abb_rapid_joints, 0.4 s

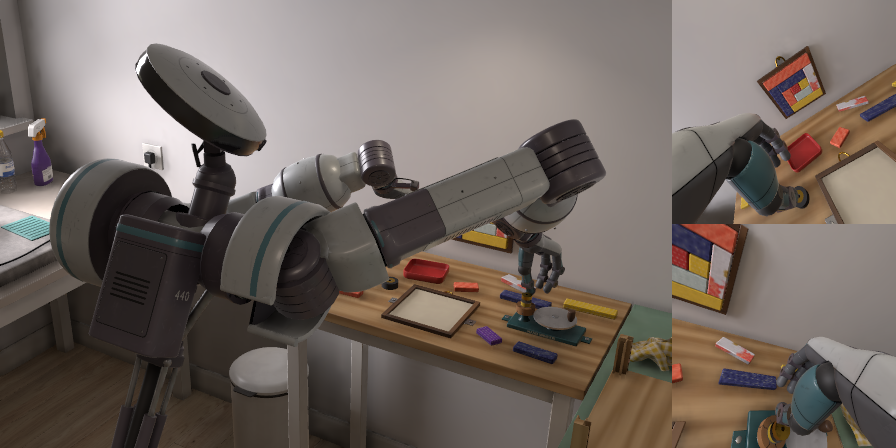R joints -29 135 30 96 64 -43 92, 836 -412 85, 0 0 -100, 89 -46 0, 25, tips 19 40 151, 34 85 154, 9 85 155. L joints 93 16 -58 98 31 -98 59, 795 -73 161, 0 0 -100, -100 0 0, 43, tips 22 -26 153, 34 -90 154, 9 -89 154. Torso joints 404. Base. Camera -929 -846 1015, 80 45 -40, 49 -87 1
T_ROB_R: MoveAbsJ [-29.2,134.9,29.8,95.5,64.2,-43.3,92.1], vmax, fine, tool0;
T_ROB_R: g_MoveTo 24.5;
T_ROB_R: Set_thumb [18.7,40.1,150.8];
T_ROB_R: Set_index [33.7,84.8,154.3];
T_ROB_R: Set_middle [9.0,85.3,154.5];
T_ROB_L: MoveAbsJ [92.7,16.2,-57.9,98.5,30.6,-98.5,58.7], vmax, fine, tool0;
T_ROB_L: g_MoveTo 43.1;
T_ROB_L: Set_thumb [21.7,-26.1,153.5];
T_ROB_L: Set_index [33.5,-89.9,154.5];
T_ROB_L: Set_middle [9.2,-89.4,154.4];
Set_torso [404.2];
Set_base [0.0,0.0,0.0];

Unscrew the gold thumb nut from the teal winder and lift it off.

T_ROB_R: MoveAbsJ [-30.3,133.5,32.7,98.6,61.0,-49.0,97.7], vmax, fine, tool0;
T_ROB_R: g_MoveTo 34.5;
T_ROB_R: Set_thumb [24.2,29.3,153.5];
T_ROB_R: Set_index [33.7,84.9,154.5];
T_ROB_R: Set_middle [9.0,86.3,154.3];
T_ROB_L: MoveAbsJ [92.6,16.2,-57.9,98.4,30.6,-98.3,58.7], vmax, fine, tool0;
T_ROB_L: g_MoveTo 43.5;
T_ROB_L: Set_thumb [21.8,-25.7,153.5];
T_ROB_L: Set_index [34.0,-89.9,154.6];
T_ROB_L: Set_middle [9.1,-89.1,154.0];
Set_torso [405.1];
Set_base [-0.2,0.1,0.0];
